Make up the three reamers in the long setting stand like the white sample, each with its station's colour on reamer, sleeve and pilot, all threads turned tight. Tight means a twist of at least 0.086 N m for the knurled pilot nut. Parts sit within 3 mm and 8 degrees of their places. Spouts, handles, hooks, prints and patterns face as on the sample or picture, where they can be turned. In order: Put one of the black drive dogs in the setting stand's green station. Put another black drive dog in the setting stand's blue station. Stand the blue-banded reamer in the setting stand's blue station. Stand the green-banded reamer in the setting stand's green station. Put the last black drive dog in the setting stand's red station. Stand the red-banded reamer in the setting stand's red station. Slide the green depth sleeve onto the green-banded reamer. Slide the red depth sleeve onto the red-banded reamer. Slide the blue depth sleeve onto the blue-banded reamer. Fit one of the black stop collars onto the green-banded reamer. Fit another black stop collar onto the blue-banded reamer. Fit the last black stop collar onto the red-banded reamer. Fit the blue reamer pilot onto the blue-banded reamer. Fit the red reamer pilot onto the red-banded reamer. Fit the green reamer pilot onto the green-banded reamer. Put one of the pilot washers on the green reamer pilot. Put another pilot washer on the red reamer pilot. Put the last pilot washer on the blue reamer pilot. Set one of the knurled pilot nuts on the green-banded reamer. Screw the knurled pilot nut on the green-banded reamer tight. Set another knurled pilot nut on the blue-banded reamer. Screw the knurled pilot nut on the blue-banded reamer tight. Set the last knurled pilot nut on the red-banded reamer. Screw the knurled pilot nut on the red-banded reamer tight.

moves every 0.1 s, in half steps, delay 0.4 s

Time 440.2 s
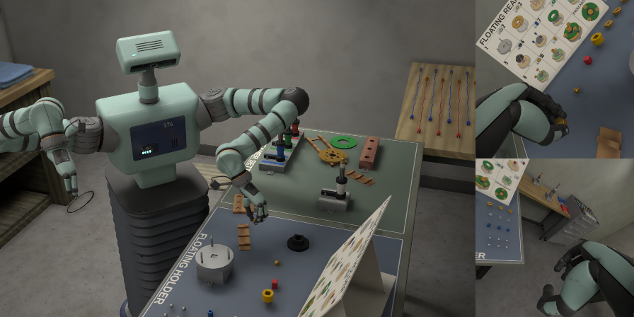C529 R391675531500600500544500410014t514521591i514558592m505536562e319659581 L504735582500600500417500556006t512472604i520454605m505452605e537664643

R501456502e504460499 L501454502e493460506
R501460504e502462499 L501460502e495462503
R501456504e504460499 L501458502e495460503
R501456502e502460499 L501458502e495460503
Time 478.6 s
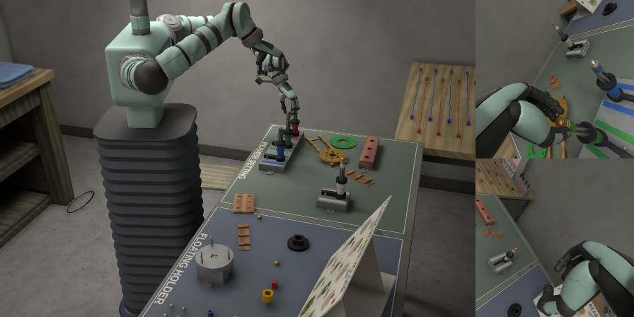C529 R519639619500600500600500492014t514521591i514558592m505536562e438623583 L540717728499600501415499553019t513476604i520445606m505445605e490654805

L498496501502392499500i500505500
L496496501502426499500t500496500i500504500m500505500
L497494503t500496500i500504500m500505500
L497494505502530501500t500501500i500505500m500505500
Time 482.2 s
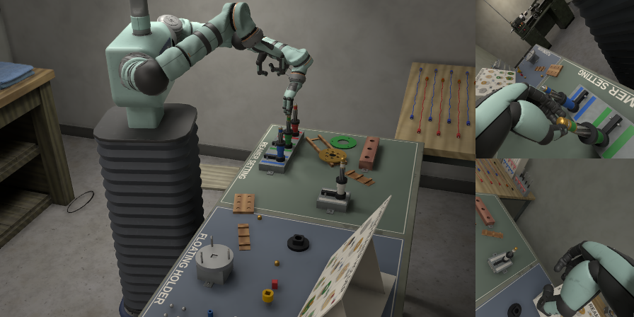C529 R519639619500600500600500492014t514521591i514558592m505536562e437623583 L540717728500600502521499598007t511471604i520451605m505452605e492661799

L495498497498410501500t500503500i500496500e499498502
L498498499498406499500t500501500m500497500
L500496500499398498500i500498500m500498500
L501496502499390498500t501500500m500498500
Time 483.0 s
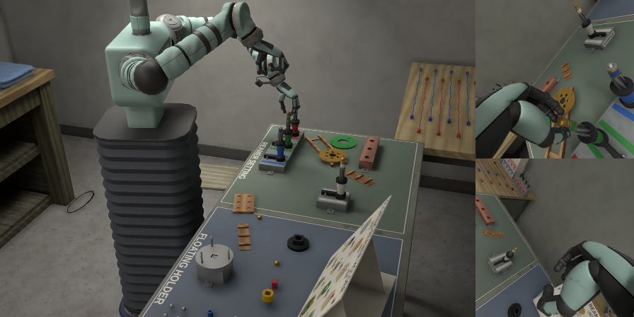C529 R519639619500600500600500492014t514521591i514558592m505536562e438623583 L540716728499600500404499527017t512475604i520445606m505446605e492655802

L498500501504444499500t500496500i499507500m500506500
L497500503502496501500t500501500i499502500m500506500
L495500505501554502500t500498499i499502499m500501499
L495500505500594500500t501492498i499503498m500502498
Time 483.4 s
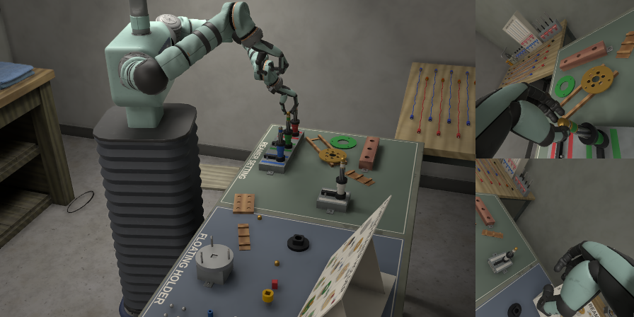C529 R519639619500600500600500492014t514521591i514558592m505536562e438623583 L540716728500600498410499455013t513474604i521448606m505449606e497655789

L497500505500608500500t501486496i499506498m500502498
L499498504500612500500t501485495i499507497m500504498e469500580
L499498502498612501500i499508497
L498498501498610501500i498509497m499505498
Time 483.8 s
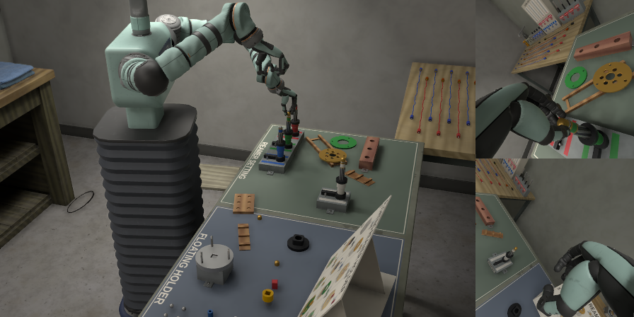C529 R519639618500600500600500492014t514521591i514558592m505536562e438623584 L540717728500600500414500450009t513474605i520451606m505454606e497655787

L498498501498606501500t500488496i498509497
L499498502500600500500
L501498504500596500500
L503496503498596501500
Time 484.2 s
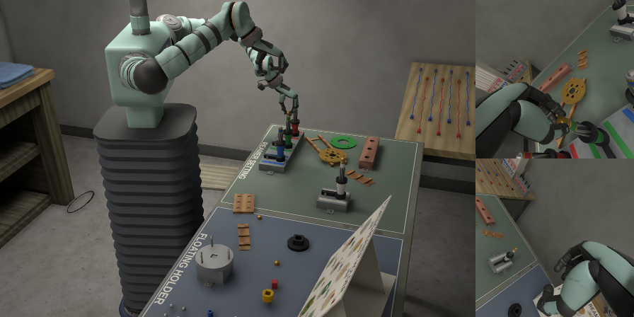C529 R519638619500600500600500492014t514521591i514558592m505536562e438623583 L540717729499600500408499539006t514471604i521451606m506453605e490655806

L502496499496600501500
L499496498496606501500
L498496501498610501500
L496496501498612499500
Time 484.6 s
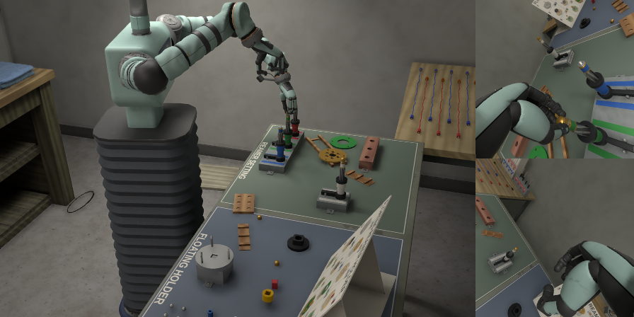C529 R519639619500600500600500492014t514521591i514558592m505536562e438623583 L540717729500600502459498591006t513471604i520451606m504454605e490655806

L496496499499584498500
L498496499502538499500
L497496503502508499500
hold
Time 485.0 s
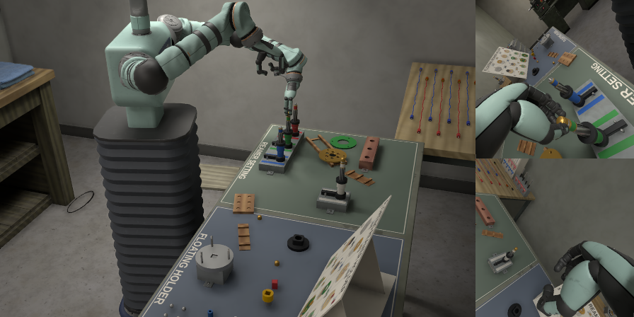C529 R519639619500600500600500492014t514521591i514558592m505536562e438623583 L540717729500600500527500596006t513471604i520451606m504454605e494662795

L497496505
hold
Lt499488496m500503498
L498496501500470500500t500494498i499504498m500502499
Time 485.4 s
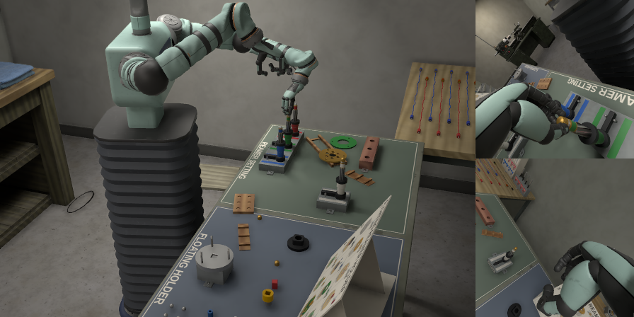C529 R519639619500600500600500492014t514521591i514558592m505536562e437623583 L540717728500600500561500579006t513471604i520451606m504454605e496662785

L498496501502426499500t500501500i500499500m500499500e482496575
L497496505502398499500
L496498507499390498500t501501500i500498500m500499500
L497496505498392499500t501502500i500498500m500498500
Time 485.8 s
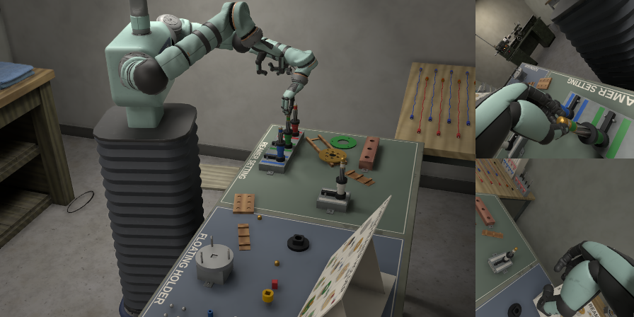C529 R519639619500600500600500492014t514521591i514558592m505536562e437623583 L540717729500600500561500579006t513471604i520451606m504454605e496662784

L496496501498400499500t501503500i500497500m500496500
L496496499498408501500t501508500i500492500m500490500
L495498497498412501500t500505500i500494500m500492500
L498498499498412501500m501494500e501512496
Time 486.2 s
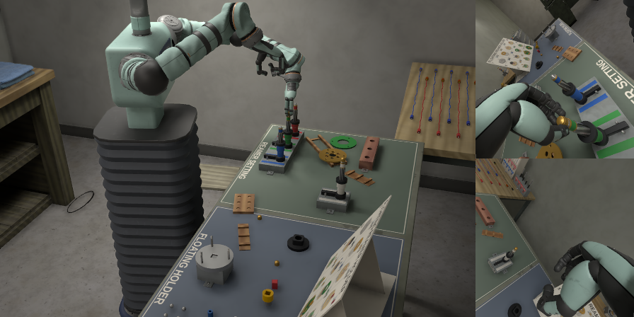C529 R519638619500600500600500492014t514521591i514558592m505536562e438623583 L540717729500600502488498599010t512473604i521449606m504452605e490657805

L500496500499404498500
L501494502499394498500
L501494502499422496500
L498494501
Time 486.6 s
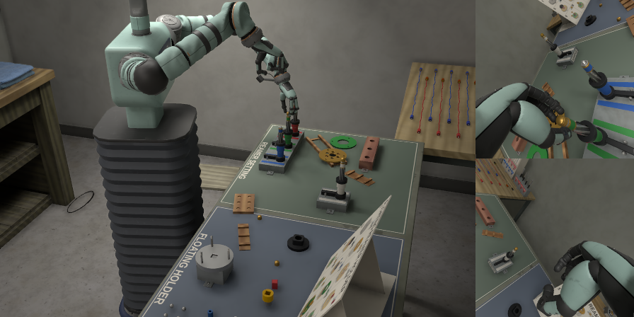C529 R519639619500600500600500492014t514521591i514558592m505536562e438623584 L540717729499600501427499568023t513479604i521443606m504444605e490652807

L498496501502492499500
hold
hold
Lt500499500i499503499m500501500
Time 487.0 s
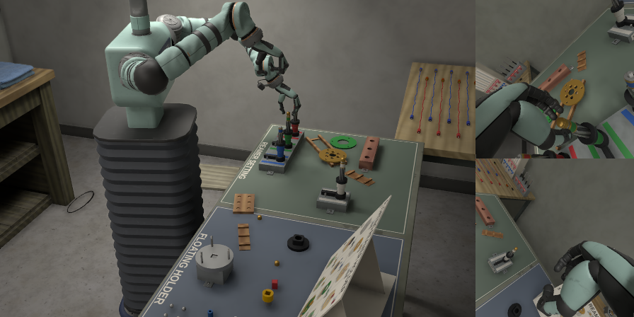C529 R519639619500600500600500492014t514521591i514558592m505536562e438623583 L540717728500600499401500516024t513479604i521442606m505443605e492655802

Lt500495500i499506499m500505500
Li500506500
Lm500505500
Lt500497500i500504500m500505500
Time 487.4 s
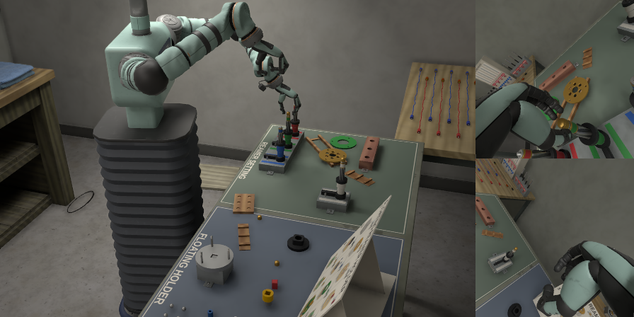C529 R519639619500600500600500492014t514521591i514558592m505536562e438623583 L540717728500600500401500513024t513479604i520443605m505443605e493655801

Lt500497500i500505500m500505500
Lt500496500i500505500m500505500
Lt500498500i500505500m500505500
Lt500501500i499500500m500503500
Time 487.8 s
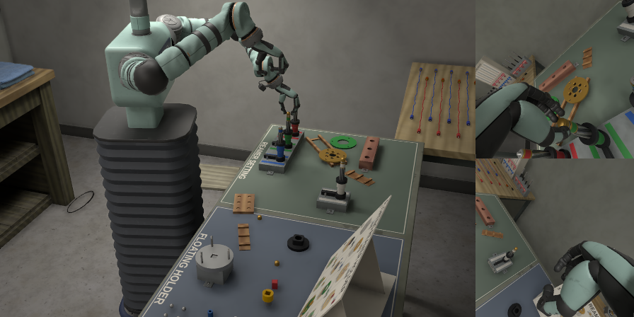C529 R519639619500600500600500492014t514521591i514558592m505536562e438623583 L540717728500600500401500513013t513474604i520449605m505448605e493655801

Lt500494499i499503499m500502499
Lt501487496i499505498m500503498
Lt501485495i499506497m499504497
L497498503500502500500t501488496i499506498
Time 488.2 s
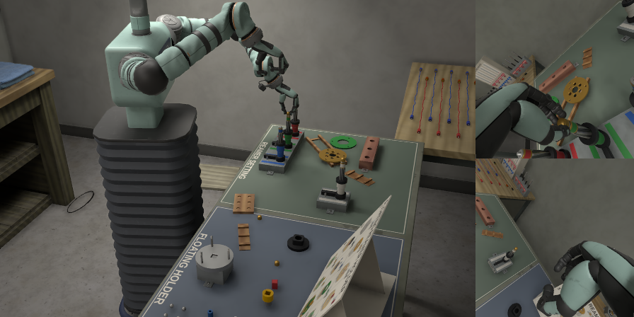C529 R519639619500600500600500492014t514521591i514558592m505536562e438623583 L540716728500600500401500513009t513474605i521452606m505453606e493655801

L497498503500534500500t501488496i498507497m499506497
L497498503499578502500
L497498503499598502500t501487496i498508497m500507497
L499496504498598499500t500486495i498509497m500507497
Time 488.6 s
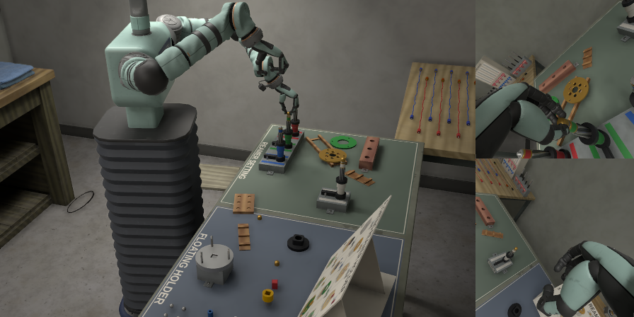C529 R519639619500600500600500492014t514521591i514558592m505536562e438623583 L540717728500600500401500513006t513471604i520452605m505452605e493655801

L501496502497580497500t500484494m500507497
L502496501498542499500t499484494m500507497
hold
L498496499500502500500i498511496
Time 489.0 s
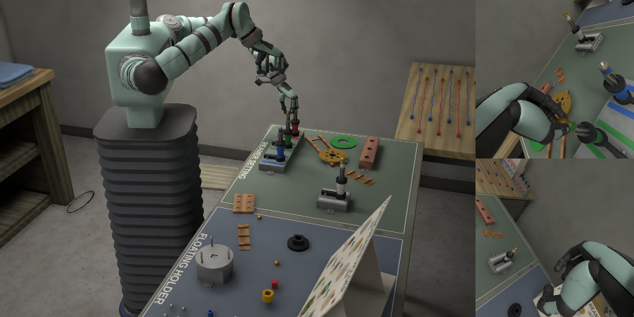C529 R519639619500600500600500492014t514521591i514558592m505536562e438623583 L540717728499600501423498563006t514471604i520452605m505453605e490654807

Lt499487495i498510496m500506497
Lt498490497i499508497m500504498
hold
hold
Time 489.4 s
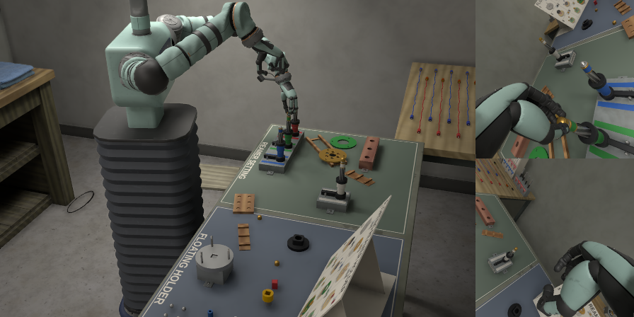C529 R519639619500600500600500492014t514521591i514558592m505536562e438623583 L540717729500600500443500582006t514471604i520452606m505454605e489652808

L499496502500538500500
L499496502502578499500e504544482
L499496502500596500500t500488496
L496498501498606501500t500486495i497509497m500504498
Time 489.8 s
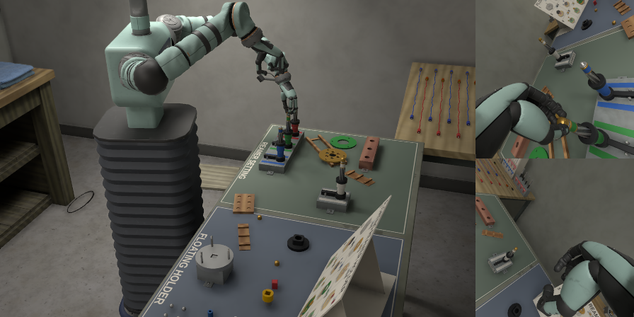C529 R519639619500600500600500492014t514521591i514558592m505536562e438623583 L540717728500600500443500582006t512472604i521453605m505454605e489652808

L498498499498610501500t501485495i497511496
L498498499498610501500
L496496499500554500500t501494498i498506498m500501500
L496498501502464499500t501501500i500501500m500498501
